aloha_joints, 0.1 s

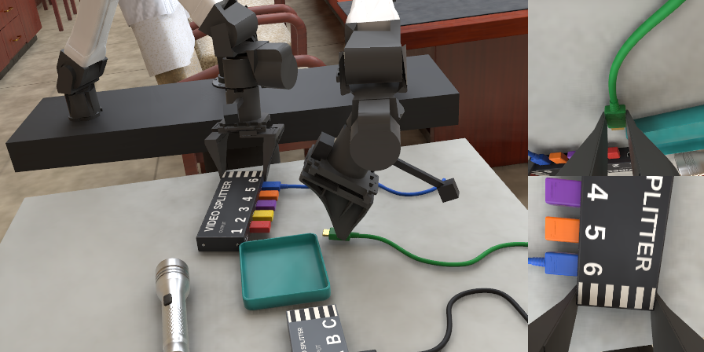R joints 60 35 99 44 100 -111, 330 27 20, 18 -4 -98, -16 -99 1, 70. L joints 10 54 62 66 60 -92, 523 174 22, -10 -49 -87, 98 -20 0, 19. Camera 1270 110 513, -88 -5 -47, 1 99 -11
[0.167, 0.937, 1.076, 1.146, 1.048, -1.613, 0.25, 1.050, 0.605, 1.721, 0.763, 1.751, -1.937, 0.93]

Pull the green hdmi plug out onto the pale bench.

[0.167, 0.944, 1.085, 1.134, 1.048, -1.614, 0.19, 1.050, 0.605, 1.721, 0.763, 1.751, -1.937, 0.80]
